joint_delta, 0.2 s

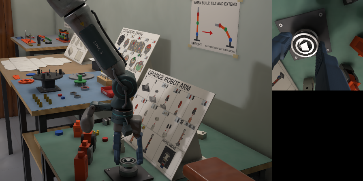R joints 21 77 71 2 36 -83, 617 -220 56, -5 4 -100, -87 49 7, 53. Torso joints 319. Base. Camera 212 -1135 567, 43 86 -27, 89 -45 0

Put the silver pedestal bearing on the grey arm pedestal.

R503505497513499483490 B500500500
